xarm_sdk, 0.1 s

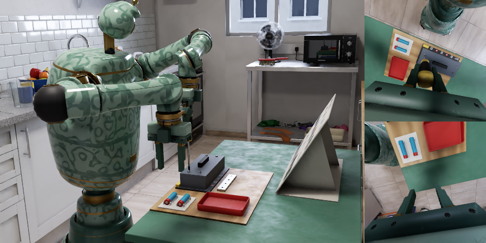R 417 -338 177, 0 1 -100, 99 -11 0, 50. L 392 -80 231, -4 -1 -100, -5 100 -1, 29. Base. Camera 768 -1375 568, -28 93 -24, 96 28 -3
right.set_servo_cartesian([417.2, -338.3, 176.9, 179.9, -0.4, 83.9])
right.set_gripper_position(387)
left.set_servo_cartesian([392.3, -79.7, 230.5, -179.4, -2.3, -177.0])
left.set_gripper_position(223)
base.move(0.0, 0.0, 0.0)

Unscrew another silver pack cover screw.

left.set_servo_cartesian([392.2, -80.2, 227.0, -179.4, -2.4, -167.0])
left.set_gripper_position(147)
base.move(0.1, -0.1, 0.0)
